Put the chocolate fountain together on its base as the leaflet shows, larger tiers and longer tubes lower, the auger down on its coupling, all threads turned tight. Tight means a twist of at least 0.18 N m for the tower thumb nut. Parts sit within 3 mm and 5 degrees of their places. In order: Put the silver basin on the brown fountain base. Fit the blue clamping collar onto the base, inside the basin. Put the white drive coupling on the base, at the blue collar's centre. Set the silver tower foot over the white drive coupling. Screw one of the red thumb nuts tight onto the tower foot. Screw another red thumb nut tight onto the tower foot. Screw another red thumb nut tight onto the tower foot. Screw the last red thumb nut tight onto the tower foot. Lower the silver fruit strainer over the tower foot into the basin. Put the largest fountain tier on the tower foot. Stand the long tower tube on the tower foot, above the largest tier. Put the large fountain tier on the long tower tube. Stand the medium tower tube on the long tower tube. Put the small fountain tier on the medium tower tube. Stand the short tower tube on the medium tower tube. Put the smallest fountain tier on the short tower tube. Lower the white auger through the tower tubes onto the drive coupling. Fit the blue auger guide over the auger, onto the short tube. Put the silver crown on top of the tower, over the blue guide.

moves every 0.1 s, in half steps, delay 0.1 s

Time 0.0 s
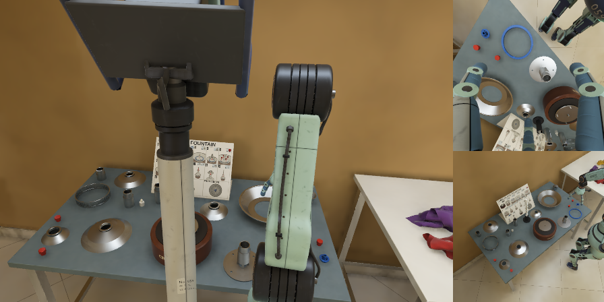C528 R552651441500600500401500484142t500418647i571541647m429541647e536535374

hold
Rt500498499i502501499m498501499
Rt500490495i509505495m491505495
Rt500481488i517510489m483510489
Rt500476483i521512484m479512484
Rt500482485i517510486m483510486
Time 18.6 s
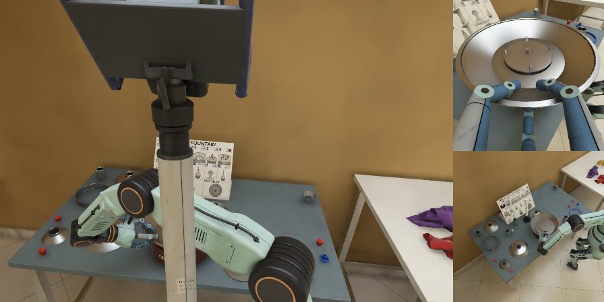C528 R437697444571550549529543415030t500477646i520511647m480512647e454607392

hold
hold
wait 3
R499502501
hold
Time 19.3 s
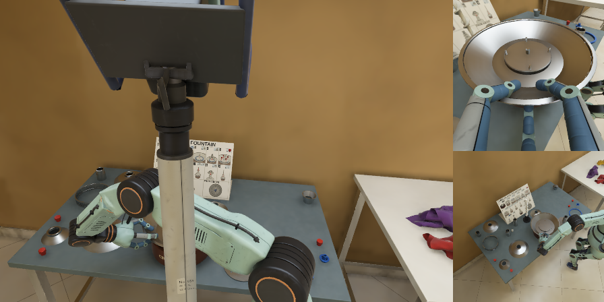C528 R437696444571550549529543415030t500477646i520511647m480512647e454607391

hold
hold
R493490496t500488501i511506500m490506500
R483478489t500476501i521512500m479512500
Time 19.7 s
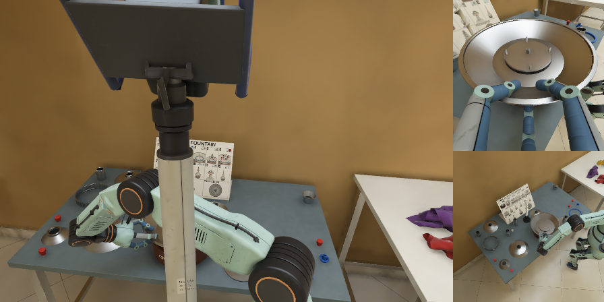C528 R437696444571550549529543415031t500476646i520511647m480512647e454607391

R469458478t500467500i530517500m471517500
R459440468t500463499i533519499m467519499
R473426462501502504500t500464499i530518500m470517500
R498418462502504507500t500465493i533519492m467519492
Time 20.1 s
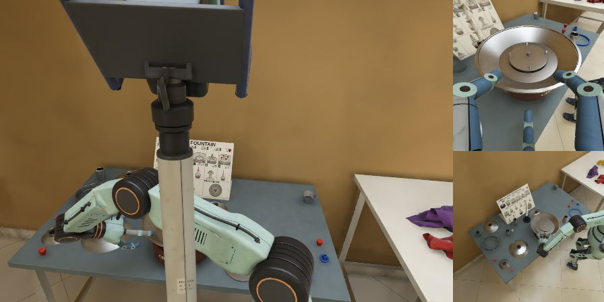C528 R430686438571551550529544415109t500436647i553531648m447531648e453604388

R542428471503506511500
R579440479504508515500
R599448484505510518500t500496498i505503497
R600452486503512517500
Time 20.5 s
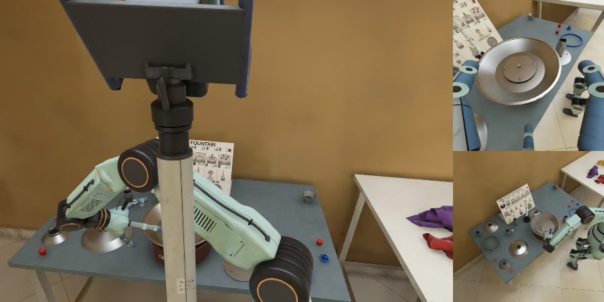C528 R440671433567556548520549415142t500408641i580546640m420546641e460582385

R600452486503512517500t500498499
R600454486503512517500t500500499
R600452486503512517500
R602452487502512516500t500501500
